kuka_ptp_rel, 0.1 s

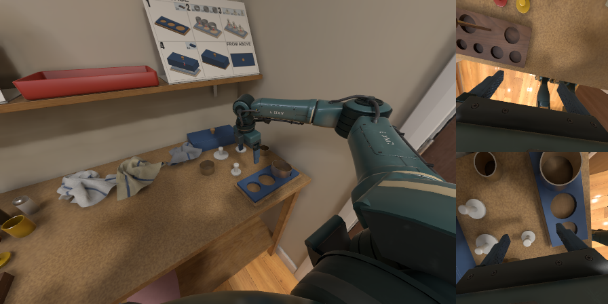R joints 99 59 -102 90 -94 91 -58, 492 -383 149, 0 -17 -99, -100 1 0, 94. L joints 124 69 -108 113 107 -98 44, 388 319 258, 0 0 -100, 0 -100 0, 110. Torso joints 335. Base. Head -32 36. Camera 104 -46 520, 69 -43 -58, -52 -85 0

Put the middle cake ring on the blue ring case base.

R: PTP_REL {A1 -0.54, A2 -2.70, A3 0.39, A4 -2.11, A5 0.35, A6 -0.12, A7 0.63}
